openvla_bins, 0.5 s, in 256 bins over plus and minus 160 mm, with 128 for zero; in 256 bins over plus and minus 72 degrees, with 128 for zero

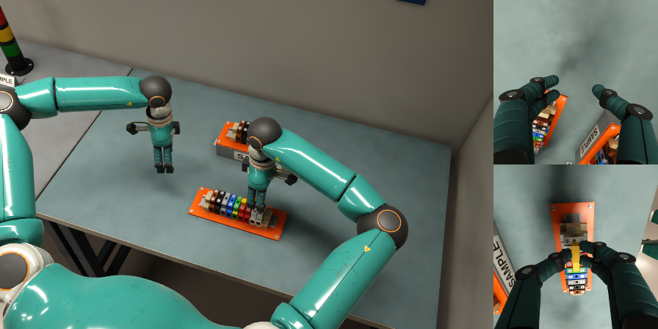R 32 87 1140, -2 64 77, -32 72 -61, 7, tips 0 -13 145, 12 12 146, -12 11 146. L -205 -16 1200, -2 61 79, 0 -79 61, 47, tips 0 32 145, 12 -32 147, -12 -31 147. Base. Camera 1051, 2 -61 -79

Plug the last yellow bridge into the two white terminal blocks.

128 130 131 129 126 126 0 128 128 128 128 128 128 128 128 128 128 128 128 128 128 128 95 128 128 128 128 128 128 128 128 128 128 128 128
